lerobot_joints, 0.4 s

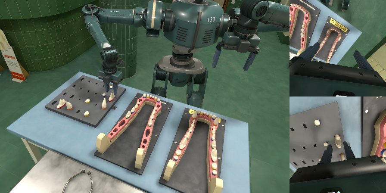R joints 45 91 -63 124 -100 75 -128, 315 -394 53, 0 0 -100, 30 95 0, 36. L joints 116 31 -90 98 -65 100 -110, 416 100 320, 0 0 -100, 0 100 0, 110. Torso joints 442. Base. Camera 1074 -199 677, -76 -2 -64, -8 99 6
{"right_j1.pos": 45.4, "right_j2.pos": 90.9, "right_j3.pos": -63.4, "right_j4.pos": 123.5, "right_j5.pos": -99.7, "right_j6.pos": 74.8, "right_j7.pos": -128.5, "right_grip.pos": 33, "left_j1.pos": 116.1, "left_j2.pos": 30.8, "left_j3.pos": -89.7, "left_j4.pos": 98.5, "left_j5.pos": -65.5, "left_j6.pos": 99.9, "left_j7.pos": -110.1, "left_grip.pos": 100, "t1.pos": 442.3, "forward.pos": 0.0, "left.pos": 0.0, "turn_left.pos": 0.0}

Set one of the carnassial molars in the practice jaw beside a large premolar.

{"right_j1.pos": 43.6, "right_j2.pos": 89.4, "right_j3.pos": -64.8, "right_j4.pos": 122.3, "right_j5.pos": -102.1, "right_j6.pos": 72.5, "right_j7.pos": -127.9, "right_grip.pos": 33, "left_j1.pos": 116.1, "left_j2.pos": 30.8, "left_j3.pos": -89.7, "left_j4.pos": 98.5, "left_j5.pos": -65.5, "left_j6.pos": 99.9, "left_j7.pos": -110.1, "left_grip.pos": 100, "t1.pos": 442.3, "forward.pos": -0.1, "left.pos": 0.0, "turn_left.pos": 0.0}
